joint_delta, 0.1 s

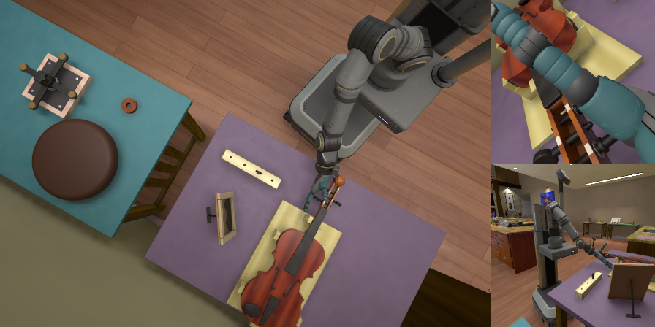R joints 37 41 41 119 118 22 -62, 529 154 74, 17 95 -27, 80 -29 -52, 81, tips 104 6 29, 23 120 81, 4 129 86. Torso joints 427. Base. Camera 679 -85 1108, -6 -5 -100, -67 74 0

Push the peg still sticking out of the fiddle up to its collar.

R446480480508592505449500t500500500i500500500 B500500500
